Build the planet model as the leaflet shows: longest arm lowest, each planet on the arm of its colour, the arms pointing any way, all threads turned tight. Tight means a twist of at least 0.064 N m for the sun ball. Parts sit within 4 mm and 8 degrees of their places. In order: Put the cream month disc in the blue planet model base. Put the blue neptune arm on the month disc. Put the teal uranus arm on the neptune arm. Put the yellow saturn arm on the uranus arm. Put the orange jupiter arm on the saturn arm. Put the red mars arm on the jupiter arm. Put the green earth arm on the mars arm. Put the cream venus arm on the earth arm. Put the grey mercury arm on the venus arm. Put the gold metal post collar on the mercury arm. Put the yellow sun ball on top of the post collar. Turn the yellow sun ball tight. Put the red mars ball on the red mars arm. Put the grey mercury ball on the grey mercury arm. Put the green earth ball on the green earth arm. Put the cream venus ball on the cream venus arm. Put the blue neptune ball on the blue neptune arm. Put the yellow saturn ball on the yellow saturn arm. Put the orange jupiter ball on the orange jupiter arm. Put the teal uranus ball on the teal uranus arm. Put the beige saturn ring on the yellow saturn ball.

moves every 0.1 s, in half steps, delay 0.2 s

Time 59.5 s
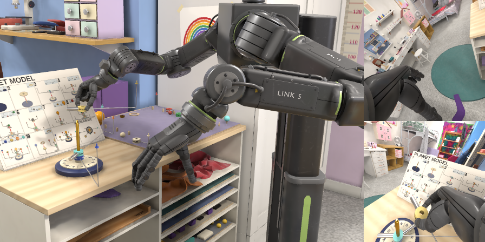C516 R420584580476589460414499551015t513520604i513557605m506538552r492535547l482535543e494558648 L492578426500600500598500521081t513510603i518411604m503410605r489410602l476412586e589543436

hold
hold
hold
hold
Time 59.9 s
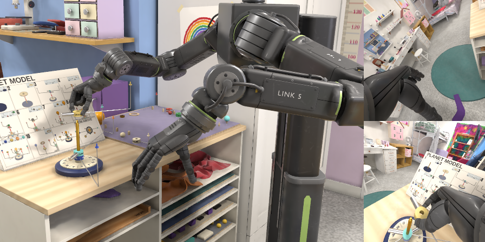C516 R418586574482590460409500542015t513520604i513557605m506538552r492535547l482535543e490558644 L492578426500600500598500521081t513510603i518411604m503410605r489410602l476412586e589543436

hold
hold
R502500503
hold
hold
R502498503
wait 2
R504500491
R505502481
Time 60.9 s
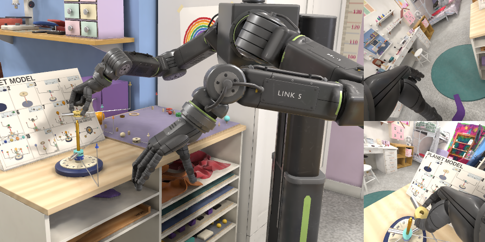C516 R418586574482590460409500541015t513520604i513557605m506538552r492535547l482535543e490558644 L492578426500600500598500521081t513510603i518411604m503410605r489410602l476412586e589543436

R505502472502500499500e485500481
R505502472e481492483
R504502479e482486489
R504506491e489488497
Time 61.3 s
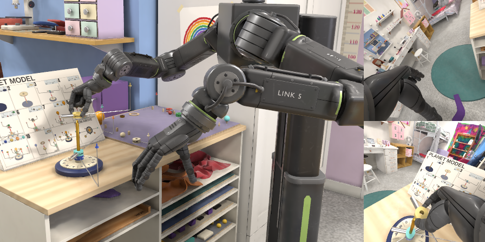C516 R418586571482590461409500541015t513520604i513557605m506538552r492535547l482535543e489559642 L492578426500600500598500521081t513510603i518411604m503410605r489410602l476412586e589543436

R503512498e496494500
R503518501
R502524503
R501532502
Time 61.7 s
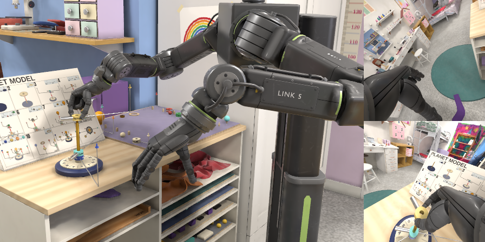C516 R418588569482590461409500542015t513520604i513557605m506538552r492535547l482535543e487557641 L492578426500600500598500521081t513510603i518411604m503410605r489410602l476412586e589543436

R501548502
R503566501
R504580502
R504584502
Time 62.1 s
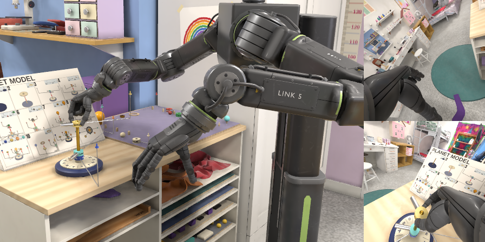C516 R418594568483590461409500541015t513520604i513557605m506538552r492535547l482535543e488559641 L492578426500600500598500521081t513510603i518411604m503410605r489410602l476412586e589543436

R504578502
R504566502500500500500
R501548502
R501532502
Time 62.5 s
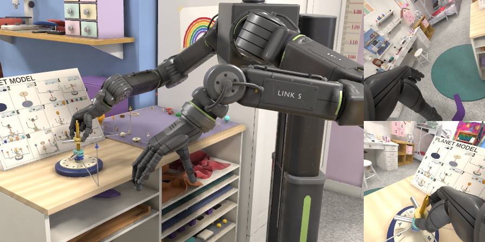C516 R418607569483590461409500541015t513520604i513557605m506538552r492535547l482535543e491564639 L492578426500600500598500521081t513510603i518411604m503410605r489410602l476412586e589543436

R501518502
hold
hold
hold
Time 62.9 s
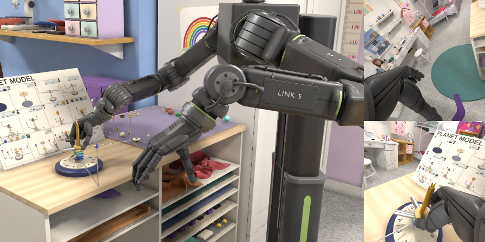C516 R418613569483591461409500541015t513520604i513557605m506538552r492535547l482535543e492567637 L492578426500600500598500521081t513510603i518411604m503410605r489410602l476412586e589543436

hold
Re510514494
Re527538482
Re544560468
Re555572455
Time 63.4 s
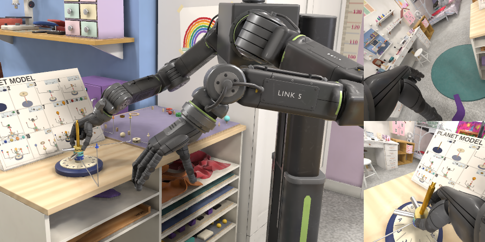C516 R418613569483591461409500541015t513520604i513557605m506538552r492535547l482535543e493567637 L492578426500600500598500521081t513510603i518411604m503410605r489410602l476412586e589543436

Re558574444
Re561572433
R502500503e559568422
Re553558424
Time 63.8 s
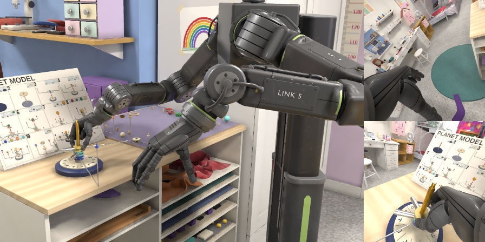C516 R418613568483590461409501541015t513520604i513557605m506538552r492535547l482535543e500578631 L492578426500600500598500521081t513510603i518411604m503410605r489410602l476412586e589543436

hold
hold
hold
hold
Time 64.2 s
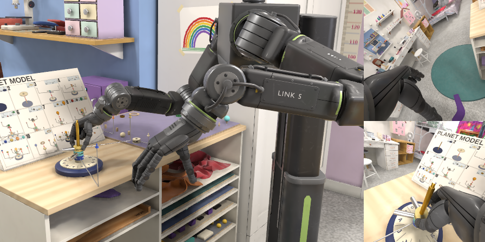C516 R418613568483590461409501541015t513520604i513557605m506538552r492535547l482535543e508587620 L492578426500600500598500521081t513510603i518411604m503410605r489410602l476412586e589543436

hold
Rt501512497i502489497
Rt500503499i500497499
Rt500499500i500501500
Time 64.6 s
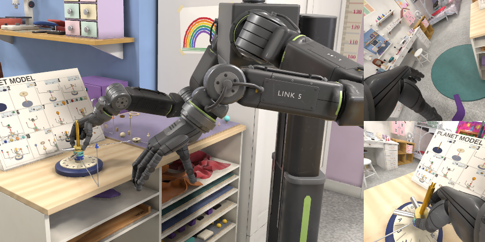C516 R418613568483591461409501541015t513520604i513557605m506538552r492535547l482535543e509588619 L492578426500600500598500521081t513510603i518411604m503410605r489410602l476412586e589543436

Rt500499500i500501500
Rt500498500i500502500
Rt500498500i500502500
hold
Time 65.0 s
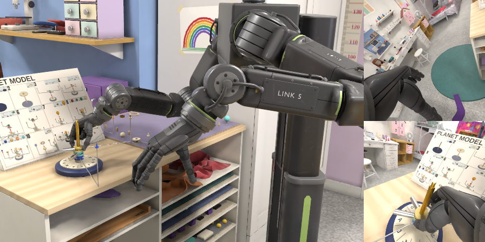C516 R418613568483591461409500541018t513518604i513559605m506538552r492535547l482535543e509588619 L492578426500600500598500521081t513510603i518411604m503410605r489410602l476412586e589543436

Rm500499502r500500501l500500501
R502496503t500498500i500504500m500499505r500500503l500498502
R502486503t500496500i500505500m500500506r500499503l501498505
R504472507t500497500m500500505r500499505l500499503
R508454514501498502500m499500505l500500502
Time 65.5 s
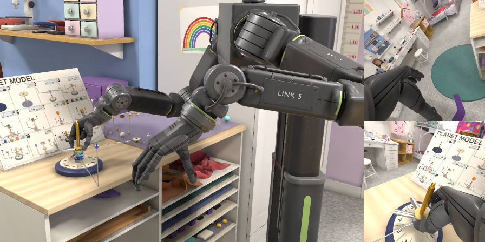C516 R418613569483591461409500541020t512516604i513561605m506537554r492535548l482535544e509588619 L492578426500600500598500521081t513510603i518411604m503410605r489410602l476412586e589543436

R513442532501496502500r500499504l500500501
R520440563501494502500m500499503l500500501
R525444592501492502500t500499500i500501500l500500501
R524444611503492501500r500500501l501499502
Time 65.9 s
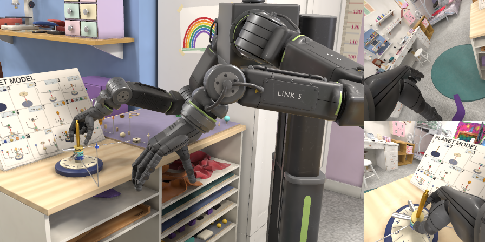C516 R419607570483591461409500540025t512513604i512565605m505537561r492534553l482534547e509587621 L492578426500600500598500521081t513510603i518411604m503410605r489410602l476412586e589543436

R520442620502494499500i500501500
R516436620503496498500e517442603
R515436616505496497500l500500501e512418618
R515438602505498497500e506402619
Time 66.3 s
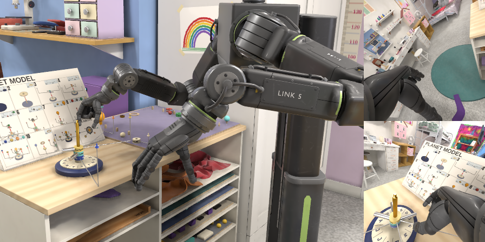C516 R423598586484591462407499537026t512513604i512566605m506536562r492534555l482533549e512583634 L492578426500600500598500521081t513510603i518411604m503410605r489410602l476412586e589543436

R516446585504500495500e506402603
R512460562e507424572
R509470541502500496500
R506484522
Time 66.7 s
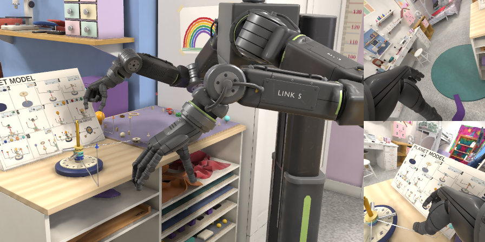C516 R425588603485592464407499536026t512513604i512566605m506536562r492534555l482533550e514569652 L492578426500600500598500521081t513510603i518411604m503410605r489410602l476412586e589543436

hold
hold
hold
B500499502
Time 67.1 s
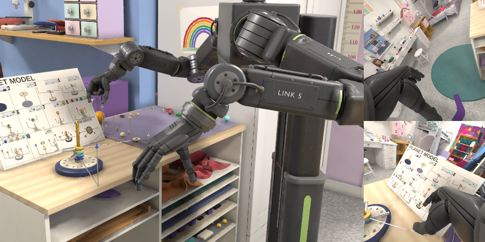C516 R426585608487593465407500536026t512513604i512566605m506536562r492534555l482533550e515563657 L492578426500600500598500521081t513510603i518411604m503410605r489410602l476412586e589543436

B497496511
B493490527
B490484544
R505498506 B487479556
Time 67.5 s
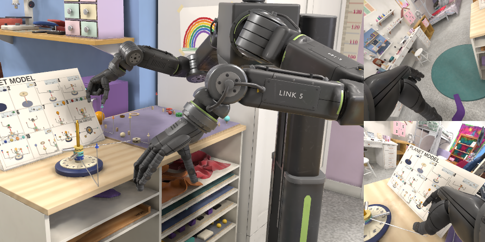C516 R425585607487593465406501535026t512513604i512566605m506536562r492534555l482533550e514563658 L494578426500600500597500523081t513510603i518411604m503410605r489410602l476412586e591543437

B485476564
B484475566
B486476562
B488480552
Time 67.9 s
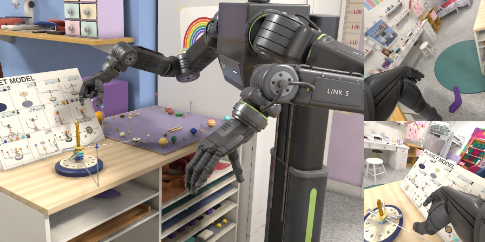C516 R423584595493593463402500520026t512513604i512566605m506536562r492534555l482533550e502563658 L519578426500600500593500537081t513510603i518411604m503410605r489410602l476412586e613543452

B491486538
B495493520
hold
hold
